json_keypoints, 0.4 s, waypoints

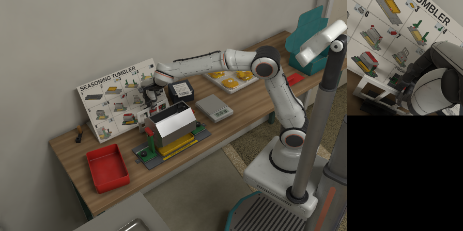R 698 216 146, 0 1 -100, 95 -32 0, 0, tips 21 54 177, 33 74 178, 8 76 177, -14 58 83, -30 58 75. Base. Camera -299 1076 1218, 53 -53 -66, -75 -66 -7
{"arm": {"points": [697.5, 214.8, 265.9, 688.6, 218.9, 145.9, 707.5, 212.5, 146.0], "thumb": [20.9, 54.4, 176.7], "index": [33.4, 73.7, 178.5], "middle": [8.3, 76.3, 177.3], "ring": [-13.7, 58.3, 82.8], "little": [-30.4, 58.3, 75.0]}, "base": [0.0, 0.0, 0.000]}

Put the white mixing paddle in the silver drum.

{"arm": {"points": [697.1, 215.0, 300.4, 688.0, 219.1, 180.4, 707.0, 212.7, 180.5], "thumb": [24.3, 80.2, 167.0], "index": [30.4, 60.0, 173.1], "middle": [8.0, 66.3, 172.2], "ring": [-14.7, 59.2, 80.4], "little": [-30.3, 59.0, 72.6]}}
